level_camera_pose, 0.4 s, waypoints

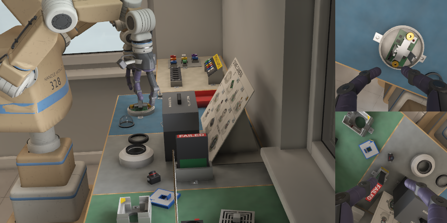R -94 475 1333, -1 100 0, -56 0 83, 47, tips 0 -32 146, 0 31 147. L -195 657 1988, 0 100 0, 47 0 -88, 34, tips 0 25 146, 0 -25 147. Base. Camera 1526, -2 36 93, 100 6 0
R477619583499600500444500583047t500500500i500500500 L451664747500600500547500412034t500500500i500500500 B500500500

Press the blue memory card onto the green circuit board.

L457664756500600499597500477034
